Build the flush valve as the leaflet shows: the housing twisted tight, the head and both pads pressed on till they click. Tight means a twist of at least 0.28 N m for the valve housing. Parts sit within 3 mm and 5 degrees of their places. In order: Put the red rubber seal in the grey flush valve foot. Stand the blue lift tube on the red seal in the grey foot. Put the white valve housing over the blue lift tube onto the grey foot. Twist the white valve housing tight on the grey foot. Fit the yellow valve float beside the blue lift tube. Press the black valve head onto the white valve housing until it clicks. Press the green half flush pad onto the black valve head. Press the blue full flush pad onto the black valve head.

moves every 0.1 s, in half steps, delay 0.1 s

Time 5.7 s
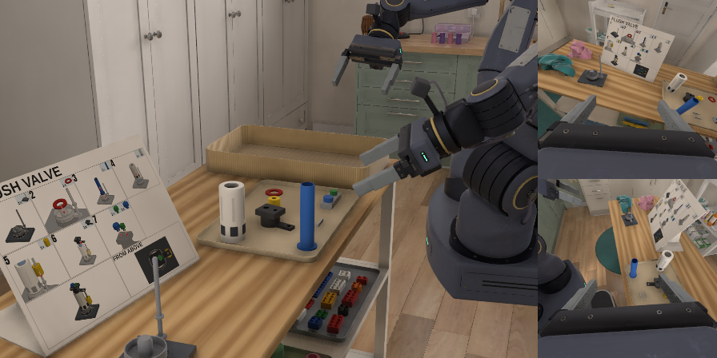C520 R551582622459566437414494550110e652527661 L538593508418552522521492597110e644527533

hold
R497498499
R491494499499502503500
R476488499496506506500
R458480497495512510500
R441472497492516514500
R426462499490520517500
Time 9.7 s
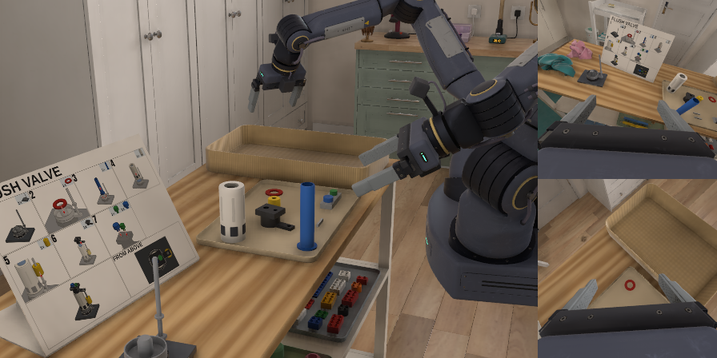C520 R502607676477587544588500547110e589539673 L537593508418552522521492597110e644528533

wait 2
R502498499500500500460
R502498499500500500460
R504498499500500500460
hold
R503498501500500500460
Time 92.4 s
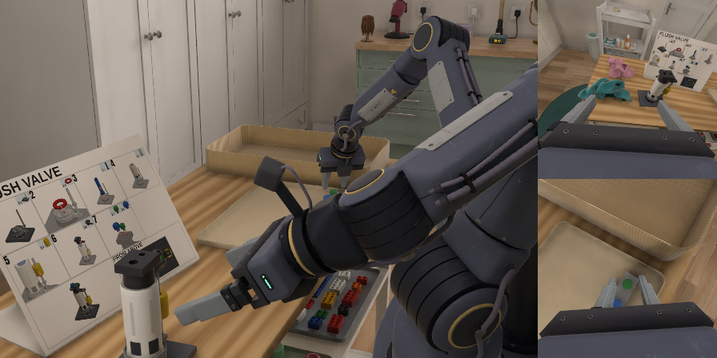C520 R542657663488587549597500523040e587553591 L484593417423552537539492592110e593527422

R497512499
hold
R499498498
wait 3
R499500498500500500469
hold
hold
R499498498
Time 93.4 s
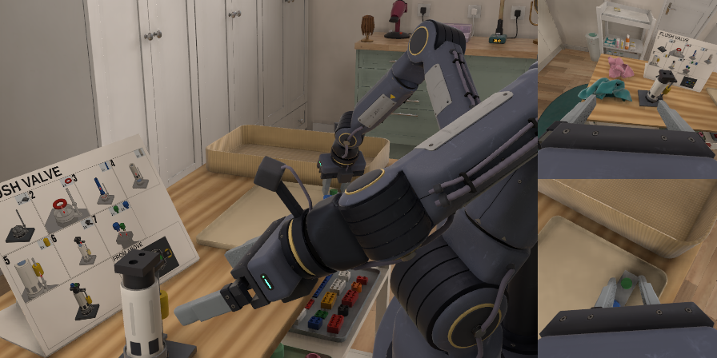C520 R542661662488587549597500523040e585555592 L484593417423552537539492592110e593527422

hold
hold
hold
hold
R499492498
R499478498
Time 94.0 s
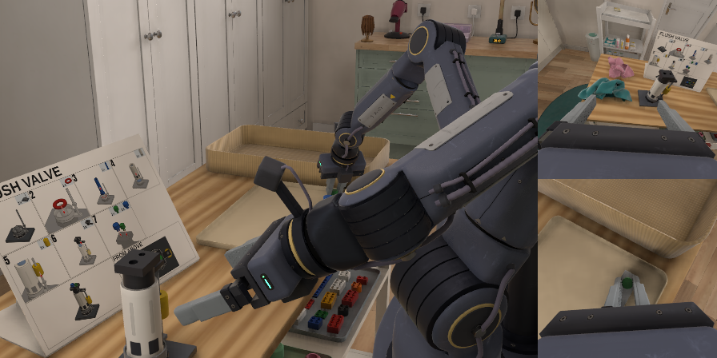C520 R542661662488587549597500523019e585555592 L484593417423552537539492592110e593527422

R499464498
R499454498
R500456500
R500464500
R499476498
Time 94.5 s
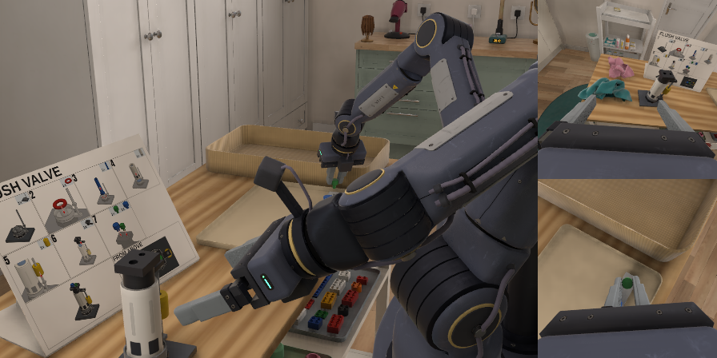C520 R542652663488587549597500523019e589550589 L484593417423552537539492592110e593527422

hold
hold
hold
R494484491500498500500
R487470479500494500500
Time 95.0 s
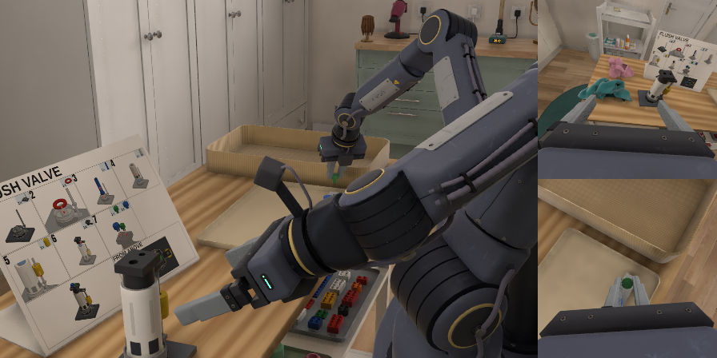C520 R542649662488587548597500523019e590549588 L484593417423552537539492592110e593527422

R478462455500488500500
R467464431499482498500
R455466412500478500500
R450468399500474500500
R447472394500472500500
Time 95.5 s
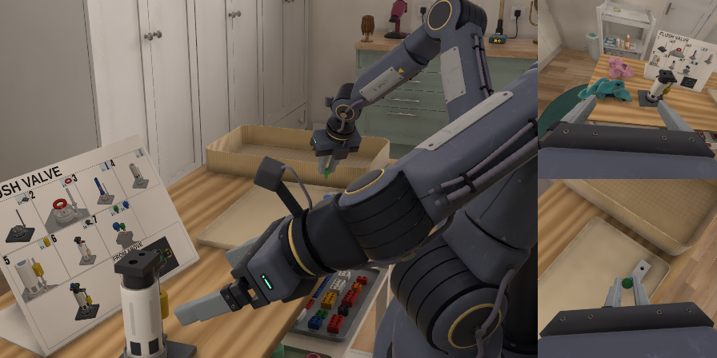C520 R533640644480586546592500539019e591539579 L484593417423552537539492592110e593527422

R446474390500470500500
R445476388499470498500
R445476388499470498500
R446478390498472501500
R447478392498472501500
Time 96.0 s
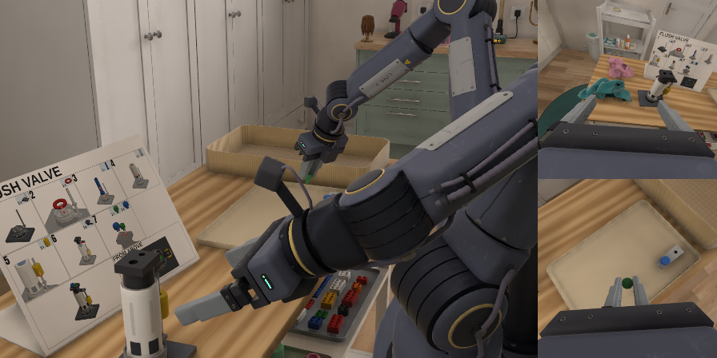C520 R520633617470587540579500561019e592532569 L484593417423552537539492592110e593527422

R445478388500470500500
R446478390500470500500
R446478390498470501500
R447478392497472499500
R445476388500470500500
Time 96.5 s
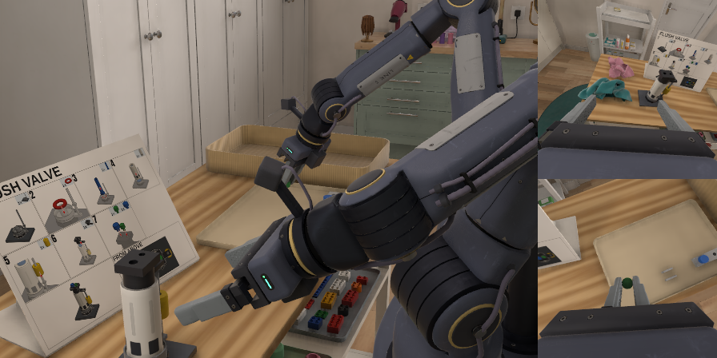C520 R507628592461587531563500578019e592530565 L484593417423552537539492592110e593527422

R447478388500470500500
R449478391500470500500e479506506
R445478388500470500500
R447478392500472500500
R446476386500470500500
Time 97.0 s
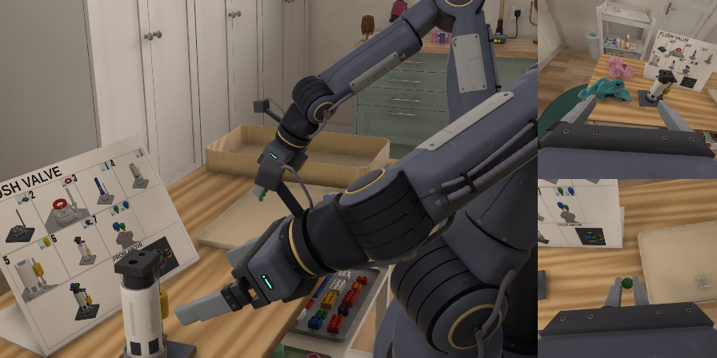C520 R494622564454586521540500591019e586530565 L484593417423552537539492592110e593527422

R446478386500470500500
R448478389498472501500
R447478388498470501500
R450478391500470500500
R450478389500470500500
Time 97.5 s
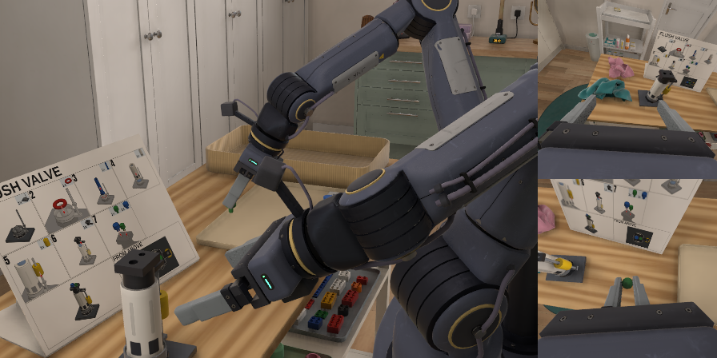C520 R481617535450587508515500599019e573533566 L484593417423552537539492592110e593527422

R447478388500472500500
R448478389500472500500
R449476387500470500500
R451478392500470500500
R451478392498472501500
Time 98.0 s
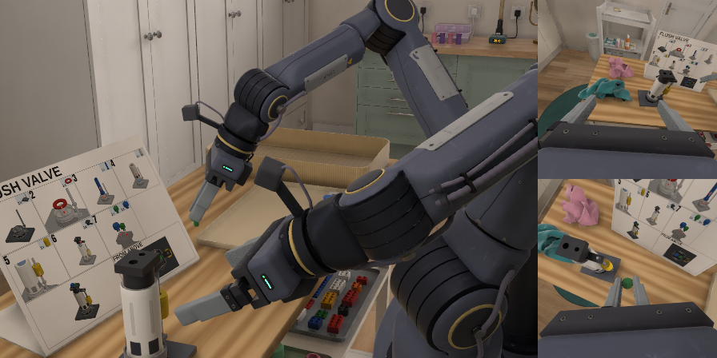C520 R467610504451587494486500599019e551539559 L484593417423552537539492592110e593527422

R458482405498476501500
R465482417500480500500
R472488440501484502500
R479492457501488502500
R489496478
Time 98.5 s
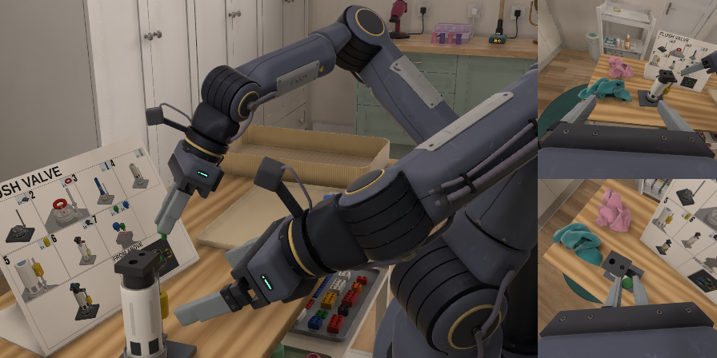C520 R458606486452587485470500595019e539545551 L484593417423552537539492592110e593527422

hold
hold
hold
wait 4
R482502492
R467504487497500499500
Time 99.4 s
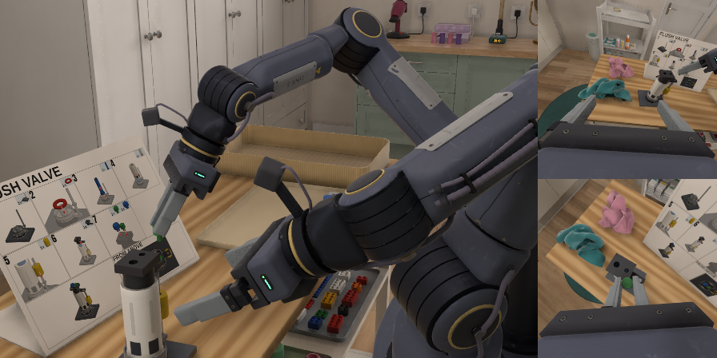C520 R458606485452587485469500595019e537545550 L484593417423552537539492592110e593527422

R464516484
R472524489
R484526493
R494524496
R499520498
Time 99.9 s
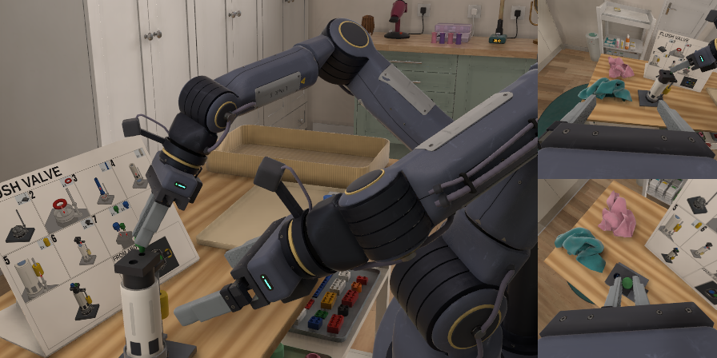C520 R451611482453587484469501595019e532550547 L484593417423552537539492592110e593527422

R498518501
R497516499
R497514499
hold
hold
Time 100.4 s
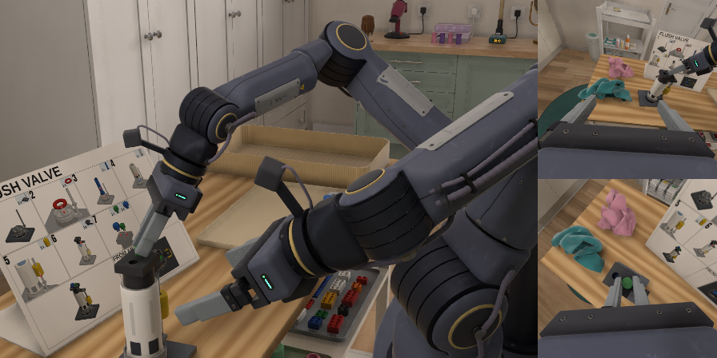C520 R451614482452586484469501595019e532550547 L484593417423552537539492592110e593527422

R497504499
R499498498
hold
hold
R499498498500500500514
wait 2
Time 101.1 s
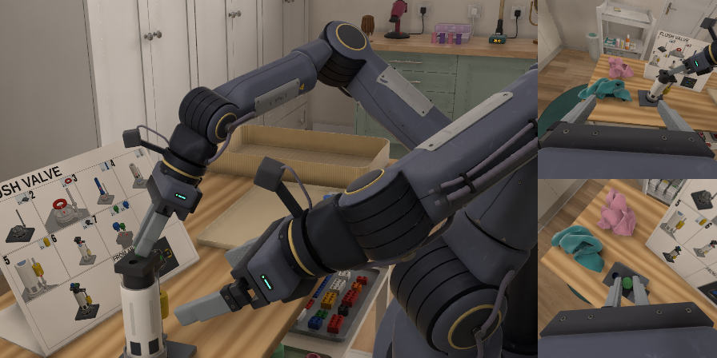C520 R451614482453587484469500595019e532550547 L484593417423552537539492592110e593527422

hold
R500500500
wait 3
R501482502500500500513
R504466511500502500500
R517462536500510500500
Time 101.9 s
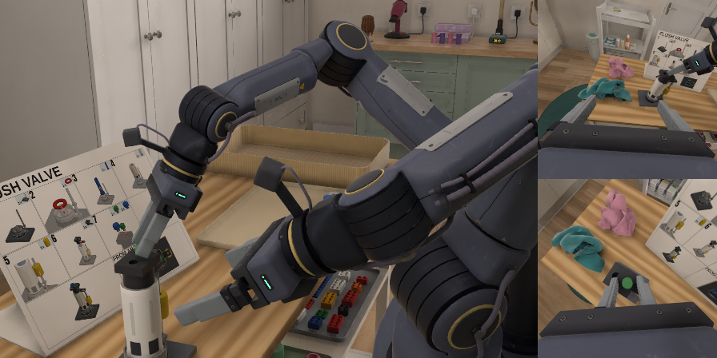C520 R451611482453587484469501595033e533549548 L483593417423552537539492592110e593527422

R529472564500520500500
R541488589500526500500e559468546
R548504601500530500500e567470549
R551516609500532500500
R551520609500532500500
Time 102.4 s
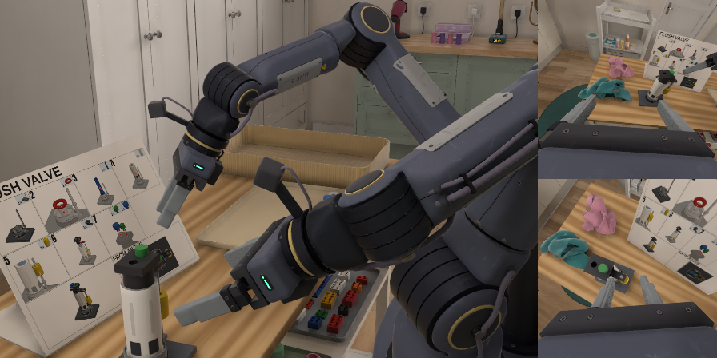C520 R461607502450586494489501599046e549541559 L483593417423552537539492592110e593528422

R550526605501532497500
R551528607501532497500
R551530607502532499500
R551530609502532499500
R553530606500532500500
